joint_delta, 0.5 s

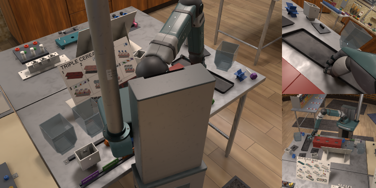R joints 48 65 96 -15 23, 479 -419 821, 15 17 -97, 40 -91 -10, 0, tips 15 41 124, 21 54 125, 4 54 125. Torso joints 763. Base. Camera -627 260 1811, 72 -22 -66, -32 -95 -4

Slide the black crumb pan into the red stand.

R499478520496499500t504528487i499482491m500491496 B500500500
